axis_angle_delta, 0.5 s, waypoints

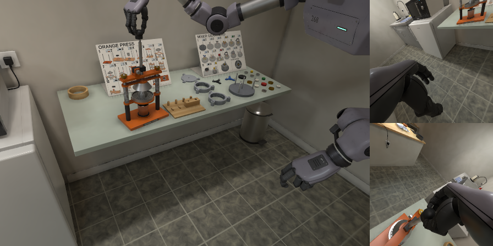R 647 -370 1219, -1 0 -100, 71 70 -1, 27, tips 15 26 124, 22 67 125, 5 67 125, -12 43 56, -28 40 51. L 200 256 948, -14 -15 -98, -99 10 12, 59, tips 15 -9 124, 24 -84 125, 5 -84 126, -11 -40 66, -27 -37 60. Base. Camera 654 650 1479, -18 -79 -58, -98 18 6

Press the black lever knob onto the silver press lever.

right position: -0.1 0.1 -0.3; rotation: -0.20 0.51 -0.84 4.0; gripper: 1.2; thumb: 0.4 3.3 -1.3; index: -0.1 -1.8 -0.6; middle: 0.0 -1.8 -0.7; ring: 0.0 0.0 0.0; little: 0.0 0.0 0.0
left position: 0.0 0.0 0.0; rotation: -0.98 0.20 -0.07 0.1; gripper: 5.9; thumb: 0.0 0.0 0.0; index: 0.0 0.0 0.0; middle: 0.0 0.0 0.0; ring: 0.0 -0.1 -0.1; little: 0.0 0.0 0.0
